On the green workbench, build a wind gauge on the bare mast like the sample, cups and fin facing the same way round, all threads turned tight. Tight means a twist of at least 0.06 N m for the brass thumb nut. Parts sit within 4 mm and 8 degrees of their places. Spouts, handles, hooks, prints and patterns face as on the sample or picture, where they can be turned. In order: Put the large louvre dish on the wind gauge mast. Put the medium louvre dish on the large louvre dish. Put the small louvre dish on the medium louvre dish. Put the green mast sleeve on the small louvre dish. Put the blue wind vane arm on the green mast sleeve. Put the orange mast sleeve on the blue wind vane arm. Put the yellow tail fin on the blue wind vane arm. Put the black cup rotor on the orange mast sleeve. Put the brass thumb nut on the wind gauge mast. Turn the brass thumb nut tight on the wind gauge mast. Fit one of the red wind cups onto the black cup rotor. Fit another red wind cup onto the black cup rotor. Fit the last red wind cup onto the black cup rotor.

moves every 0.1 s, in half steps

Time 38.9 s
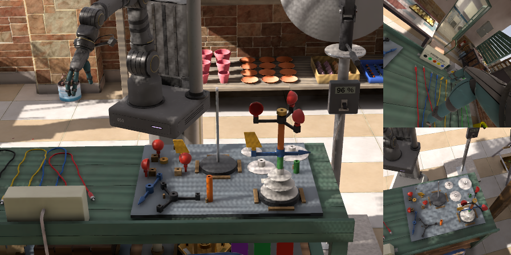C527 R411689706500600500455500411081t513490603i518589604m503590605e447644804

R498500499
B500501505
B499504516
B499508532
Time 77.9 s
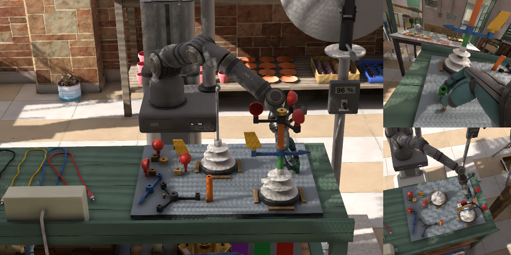C527 R574747677548585476454501411014t513525605i518551606m503552606e503680758

R500500500500500500500t500501499i500498499m500494499
Rm500494500
Rm500494500
Rt500508499i499494499m500500499
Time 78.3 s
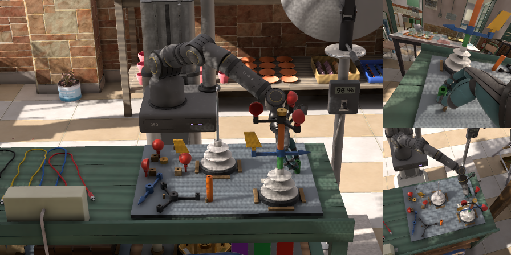C527 R574747678548585476454501411012t513523605i518550605m503547606e504680758

R498494499t500511498i499493499
R498486499
R496474499t501509498m500499499
R496460499i499492497m501497499
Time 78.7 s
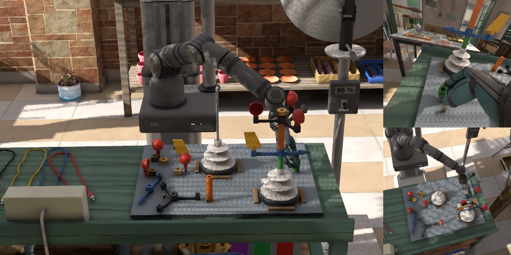C527 R574745677548585476455501411011t512526605i518550606m503549605e503680759

R489442501500504500500
R480418502500506500500
R465398504500512500500
R452384506499516502500
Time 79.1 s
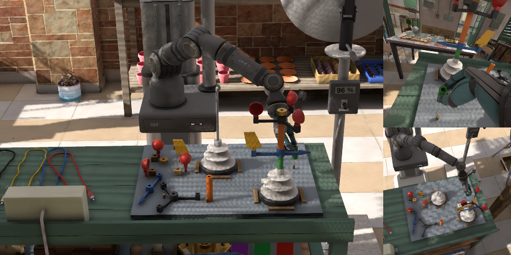C527 R571732678547585474451501413011t512525605i517549606m504548605e501674761

R441378508501520503500
R432378510501524503500t502510498i500493498
R425380512503528503500t502510497
R420384514503530503500t502511497i500492498e466456529
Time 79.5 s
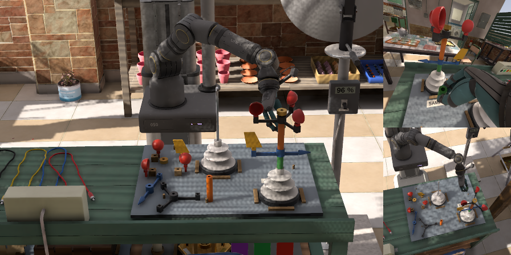C527 R560712679541586469439500420011t512526605i518550606m504548605e495665766

R415388515503532503500e468460528
R409392515503532503500i499491497
R405398516505532504500
R400402518505530504500
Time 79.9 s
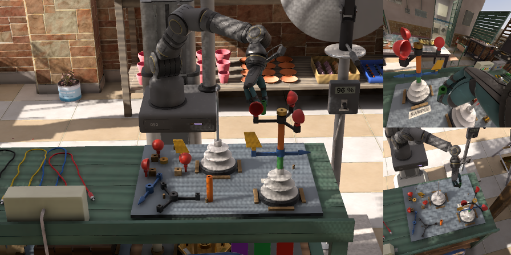C527 R545695681534587464426501432011t512526605i518549606m504548605e490658771

R395408519505526504500
R390412522503522503500
R385420524504518501500
R381428529504514501500
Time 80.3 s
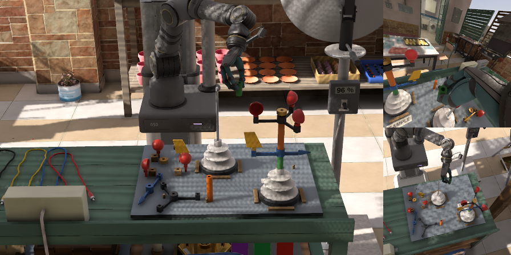C527 R527681685528588462419501442011t512526605i518549606m504548605e484652777

R394444529502512501500
R419466524
R449488515
R472500508502502501500
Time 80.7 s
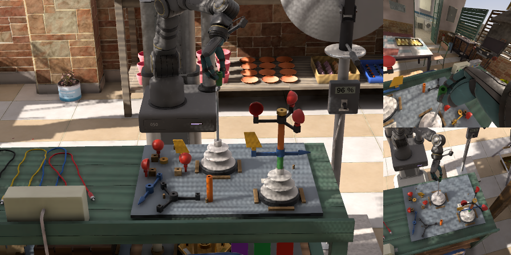C527 R515675688527588461416501445011t512526605i518549606m504548605e478647786

R487504502502502501500
hold
hold
R498500499
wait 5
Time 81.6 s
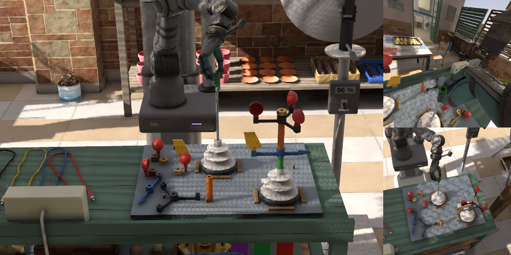C527 R514676689526589461416501446011t512526605i518549606m504548605e478647787

R495502503492500493500
R492506506485500489500
R492508506485500489500
R494510504
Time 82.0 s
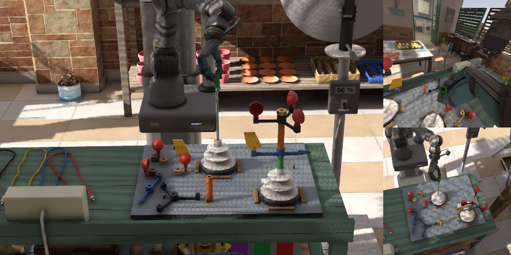C527 R513677689530584456416502446011t512526605i518549606m504548605e477646791

R497512501
R498516499
R498522499
R498530499
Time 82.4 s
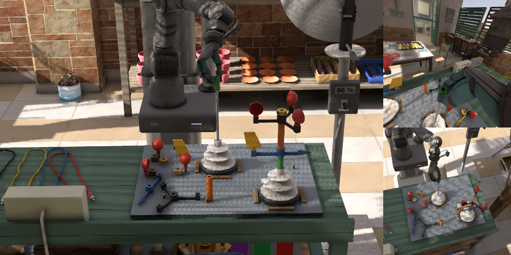C527 R513680689531584455416502446011t512526605i518549606m504548605e477645792

R498552499
R498574499
R498602499
R498620499
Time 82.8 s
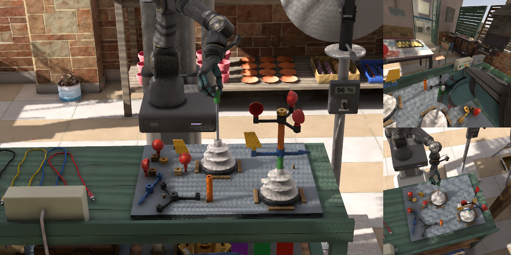C527 R513692689531584455416502446011t512526605i518549606m504548605e477645792

R498634499
R498636499
R498628499
R497614501
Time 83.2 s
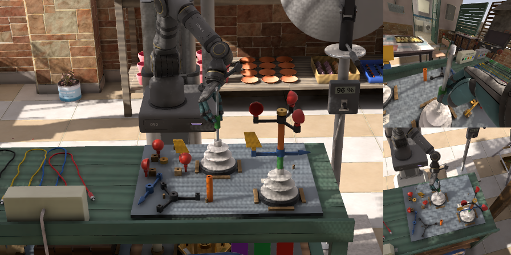C527 R513714689531584455416502446011t512526605i518549606m504548605e478647787

R497582501
R497550501
hold
R498508499
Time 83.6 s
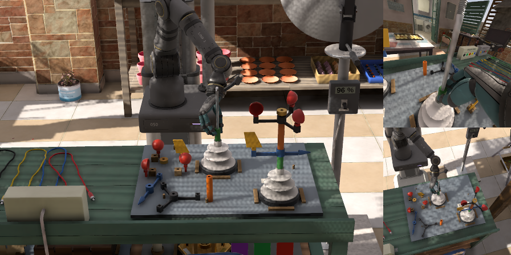C527 R513722689531584455416502446011t512526605i518549606m504548605e479648783

hold
hold
Rt502508498i500494498
R498498499t501503500i500498500m500499500
Rt500499500i500501500m500501500
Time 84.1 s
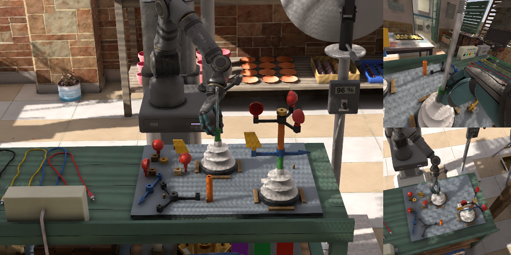C527 R513722689531584455416502446012t513525605i519550607m504548605e479648783

Rm500502500
Rt500498500i500502500m500503500
Rt500498500i500502500m500503500
Rt500495499i499507499m500506500
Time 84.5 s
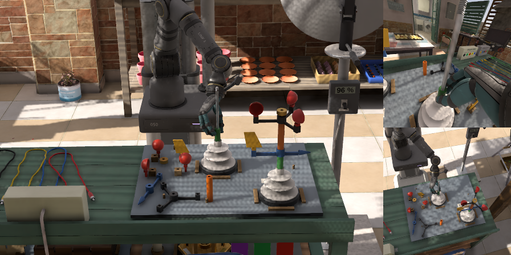C527 R513722689531584455416502446017t513523605i518552607m504552605e479648783

Rt500491499i499511499m500511500
Rt500493499
R494494506t500499500i500502500m500502500
R485486520t500497500i500503500m500504500
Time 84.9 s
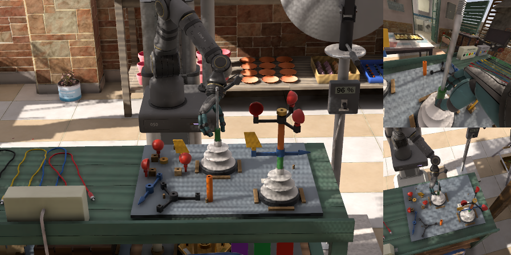C527 R513722690531584455416502446031t513517604i518561606m504560605e479648784

R470478528t500494500i500506500m500507500
R453474529500502500500t500494500
R427474512500506500500
R399472493502508501500t500499500
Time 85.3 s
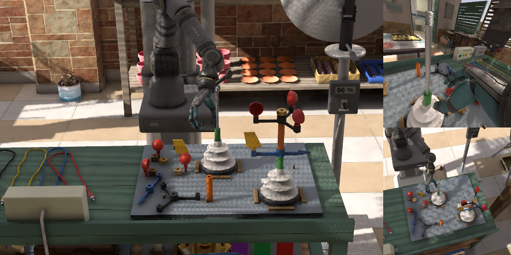C527 R505718693530584454415502447044t512511604i518567606m504567605e477646791

R378474469502514501500
R369480450502518501500
R372492434503526503500
R376506420503532503500
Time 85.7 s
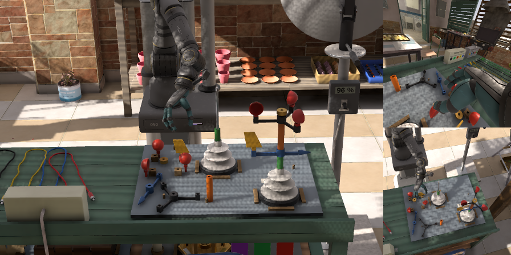C527 R485715685525585453410502456044t512511604i518567606m504568605e474645791

R385526415503540503500e483532408
R395548414503548503500
R410574421503552503500
R428596429503554503500
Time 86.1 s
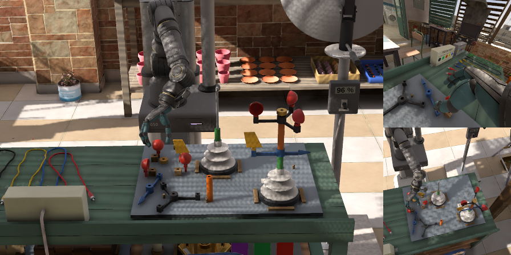C527 R468723672511586451402501481044t512511604i518567606m504568605e472652775

R450608440501546503500
R467606452501536503500
R482586465499526502500
R491560474499516502500
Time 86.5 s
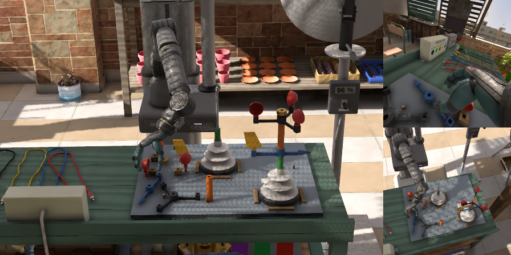C527 R462740664499587450400500502044t512511604i518567606m504568605e473665759

R497534484
hold
hold
hold
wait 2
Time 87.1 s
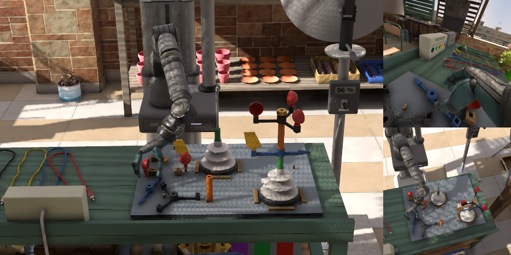C527 R462743662498587450400500504044t512511604i518567606m504568605e474668756

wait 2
R499512485t500506500i500494500m500495500
R498526472
R498534466i500494500m500495500
R499532470t500504500i500493500m500495500
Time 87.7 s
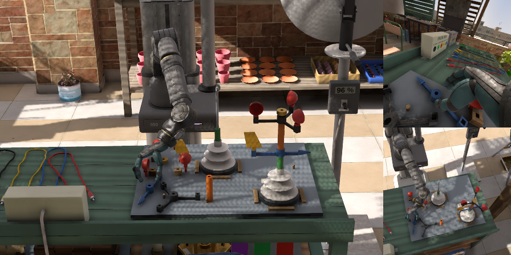C527 R462746659498587450400500504034t513516604i518562606m504563605e475672753

R498522479t500504500i500493500m500495500
R499516485t500504500i500493500m500495500
Rt500504500i500493500m500495500
Rt500504500i500493500m500495500
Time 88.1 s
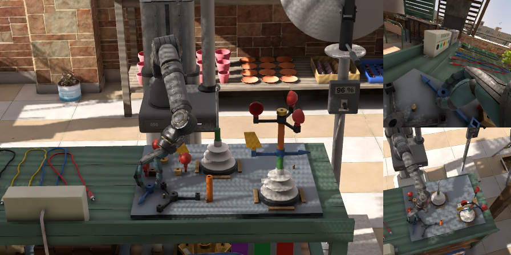C527 R462749656498587450400500504023t513520605i518554606m504557605e475677750

Rt500504500i500493499m500495500
Rt500499500i500498499m500495500
Rm500495500
Rm500494499
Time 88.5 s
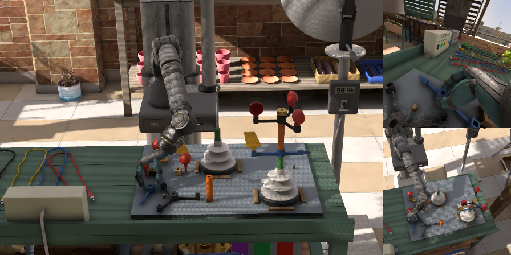C527 R462749656498587450400500504020t513519605i518552606m504551606e475677750

R500494500t500505499i500496499m500500499
R500486500t500511498i500494498m500500499
R500472500t500512498i500494498m500500499
R500460500500498500500m500498499
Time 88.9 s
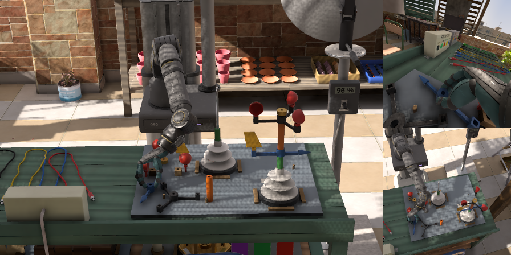C527 R462747656498587450400500504018t512521605i518551605m504552605e475676751

R505438504501492498500t502509498i499493498m500497499
R514414509501484498500e485450533
R527392515503472499500e482432549
R539378523502462501500e480424563
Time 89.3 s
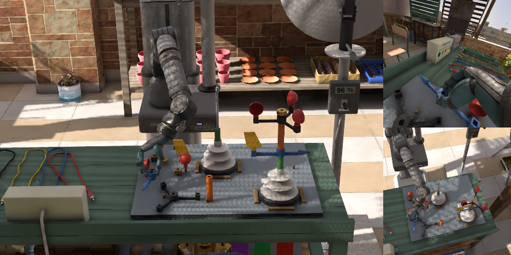C527 R464735657502587451400501496017t512521605i518551606m504551605e473669755

R548372528504452501500t501510498
R551376531504444501500t501511498i500492498
R552384529504438501500m500497499
R550396529504434501500t502512497i499491497
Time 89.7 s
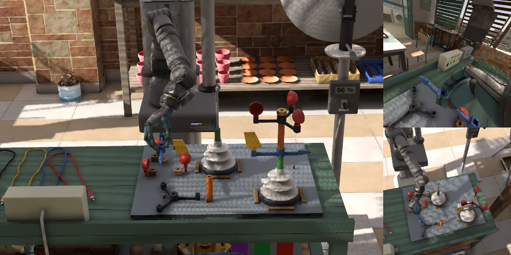C527 R473716662516588455405500468017t512521605i518551606m504551605e470657767

R550406529504432501500
R550414529504432501500
R551418531504432501500
R553422532502434501500
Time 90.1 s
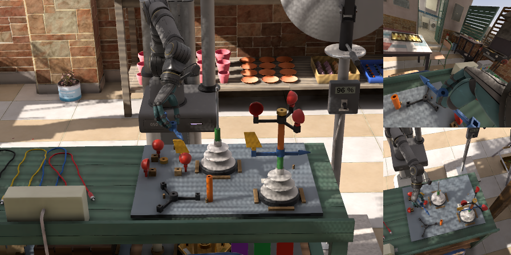C527 R482701667530589466424501435017t513521605i517551606m504551605e467651777

R557422533501434503500
R564422537501432503500
R573422542501432503500
R584422552501434503500
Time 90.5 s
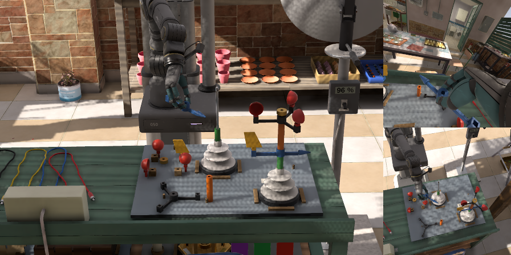C527 R492689673539590479453501412017t513521605i517551606m504551605e465648783

R594426560499440502500
R603438566499448502500
R594456562500458500500
R575478549500470500500
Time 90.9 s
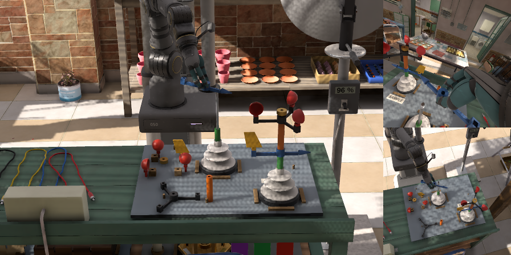C527 R508678684543590492482500402017t513521605i517551606m504551605e467646788

R548496532
R524506516500490500500
R510508507
hold
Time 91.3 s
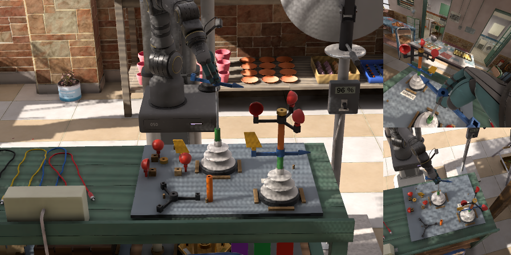C527 R514678688543590495490499401017t513521605i517551606m504551605e468646790

hold
hold
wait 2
Rt500512497i500490497
hold
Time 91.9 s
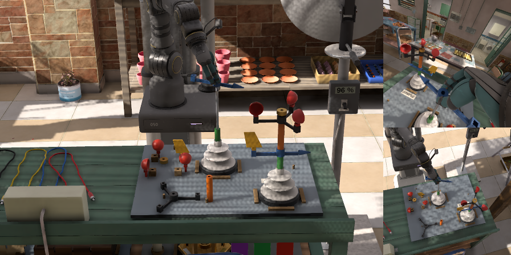C527 R514678688543590495490500400017t513521605i517551606m504551605e468646790

hold
R496502499501504492500
R494506498500506487500
R494508498500506487500
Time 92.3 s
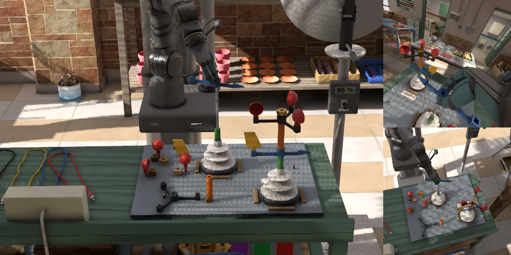C527 R514679688546589495489500401017t511521604i518550606m504551605e468645791

R496510499
R498512499t503512497
R498516499
R498522499
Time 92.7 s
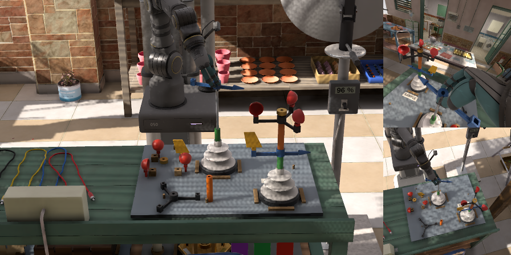C527 R514681688548587494487500401017t512521605i518550606m504551605e468645792

R498530499
R498552499
R498576499e489502494
R498606499
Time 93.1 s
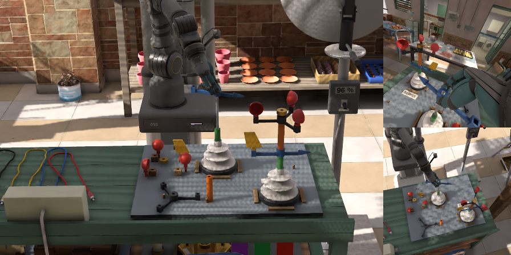C527 R514688688548587494487500401017t512521605i518550606m504551605e468645791

R498626499
R498628499
R499618502
R497584501
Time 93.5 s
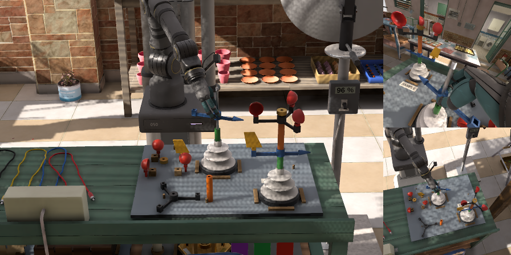C527 R514708688549587494487500401017t512521605i518550606m504551605e465647787

R497552501
hold
hold
hold
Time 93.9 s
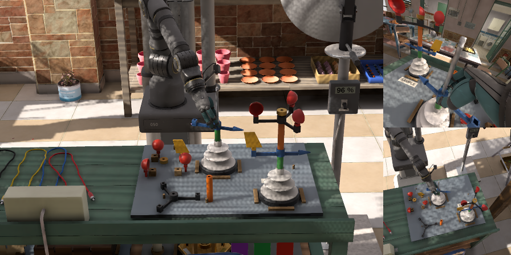C527 R514714688548587494487500401017t512521605i518550606m504551605e464647785

hold
Rt501506499i500495498m500499500
R500498500t499500500i500499500m500499500
Rt500499500i500501500m500501500
Rt500499500i500502500m500502500
Rt500498500i500502500m500503500
Rt500497500i500503500m500503500
Rt500493500i500511500m500510500
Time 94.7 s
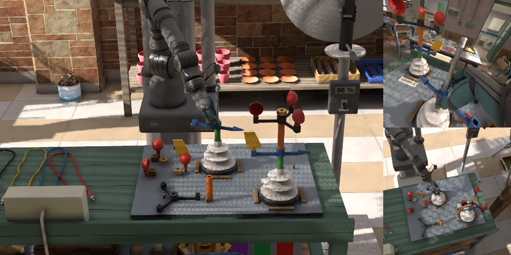C527 R514714688548587494487500401023t512518605i518554606m504554606e465647785

Rt500489500i500515499m500514500
Rt500496500i500509499m500509500
R492496499t501501500i499501500m500501500
R483490501t501503500i499499500m500500499
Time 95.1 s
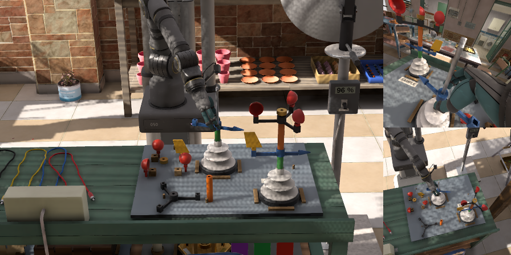C527 R514714688548587494487500401041t512512605i518565606m504565606e465647785

R473484500
R464480495501502498500m500501500
R455482471501506496500
R442490439502512494500
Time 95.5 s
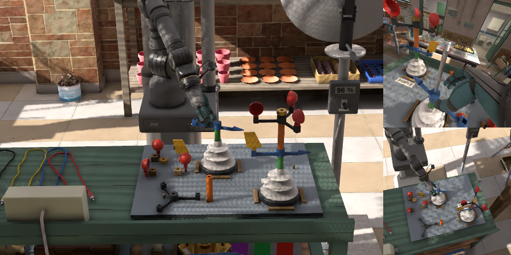C527 R509711687549587494486501401038t513514605i517564606m504565605e463647787

R435502408502520494500
R435514389502526494500
R444528379501532496500
R456544377500534500500
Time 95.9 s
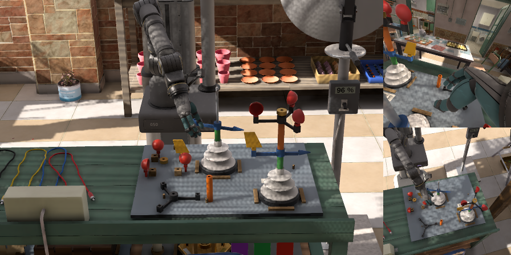C527 R499713671551585489474503403038t513514605i517564606m504565605e460653775

R473560380497532501500
R490576386496526505500
R505582399496520505500
R518580418496516505500
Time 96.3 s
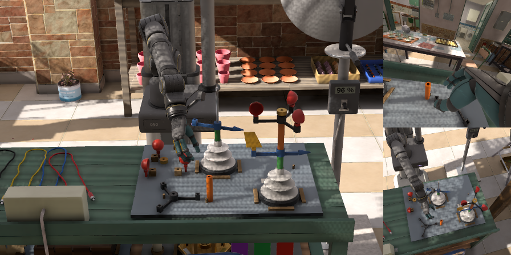C527 R496723652547586481459502409038t513514605i517564606m504565605e466664760

R523566442
R524548464497506503500
R517528480
R509514490
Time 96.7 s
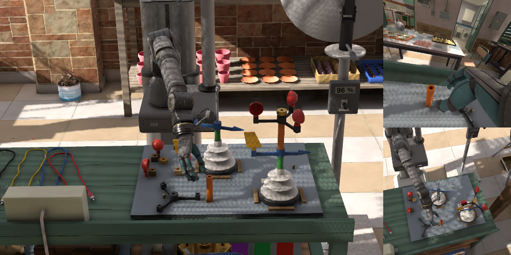C527 R500733644545587478455500410038t513514605i517564606m504565605e472672753

R503504497500502500500
hold
hold
hold
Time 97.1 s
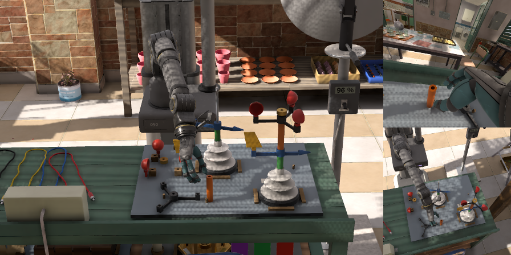C527 R500733644545587478455500411038t513514605i517564606m504565605e473673752

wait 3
R510514495t500506500i500494500m500495500
R523526488
R530534486i500494500m500495500
R527530488t500505500i500494500m500495500
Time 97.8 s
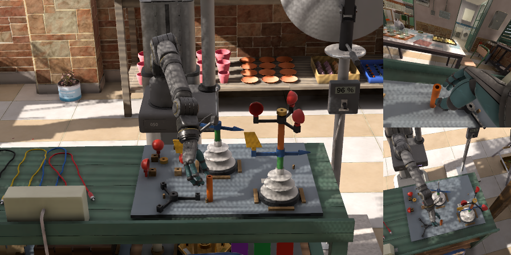C527 R503737642545587478455501411028t513519605i517559606m504560605e475676751

R521522492t500505500i500494500m500495500
R514514494t500505500i500494500m500494500
R508506496t500505500i500494500m500494500
Rt500505500i500494500m500494500
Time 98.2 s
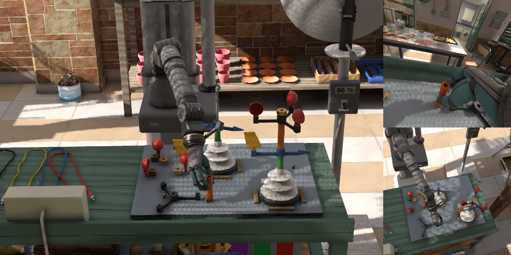C527 R506740641545587478455500411016t513524605i517552606m504554606e477679749

Rt500506500i500493500m500494500
Rt500500499i500499499m500494499
Rt500503499i500497499m500498500
Rt500509498i500494498m500499499
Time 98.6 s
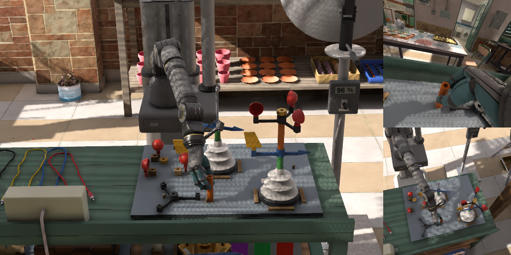C527 R506740641545587478455500411013t513523605i517550606m504549606e477679749

R498494499t500513497i500492498
R498486499t500510498i500493498
R497472501m500498499
R499460502m500496499
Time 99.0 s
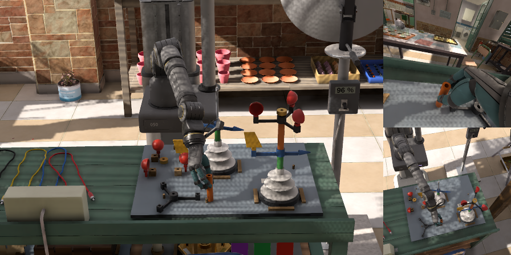C527 R506738641545587478455500411012t512526605i518549606m503550606e477678750

R499440508t502508498e489474513
R500416519e486458523
R500392532
R502376545499500502500
